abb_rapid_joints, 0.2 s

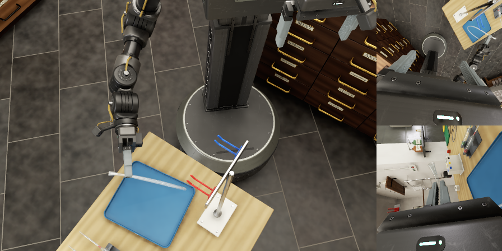R joints -23 13 23 111 -17 -5 100, 459 -438 191, 99 -2 -13, -13 -19 -97, 6. L joints 158 -4 -119 97 -40 63 -157, 386 -26 631, 0 0 -100, 0 -100 0, 110. Torso joints 861. Camera 781 -305 1160, -42 5 -91, 13 99 0
T_ROB_R: MoveAbsJ [-23.0,13.4,22.7,110.5,-17.1,-4.8,99.7], vmax, fine, tool0;
T_ROB_R: g_MoveTo 6.3;
T_ROB_L: MoveAbsJ [158.2,-4.0,-118.7,97.4,-39.9,62.6,-156.7], vmax, fine, tool0;
T_ROB_L: g_MoveTo 110.0;
Set_torso [861.0];

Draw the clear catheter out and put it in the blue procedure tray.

T_ROB_R: MoveAbsJ [-20.6,14.7,22.7,109.7,-19.6,-14.2,108.3], vmax, fine, tool0;
T_ROB_R: g_MoveTo 0.0;
